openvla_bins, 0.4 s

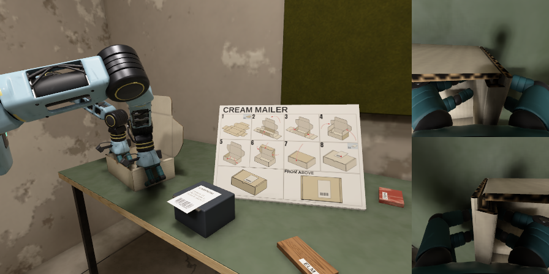R -185 175 831, 13 98 17, -65 -4 76, 5, tips 19 -1 106, 19 21 108, -19 20 109, -19 -2 105. L -359 134 1017, -4 93 35, -69 -28 67, 21, tips 19 19 109, 19 -19 109, -19 -19 110, -19 18 109. Base. Camera 374, -4 -97 -26

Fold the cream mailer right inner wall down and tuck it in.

128 128 128 128 128 128 70 128 110 129 128 136 132 128 137 131 128 111 130 128 128 128 128 128 128 84 128 128 128 128 127 127 128 128 127 128 128 128 128 128 128
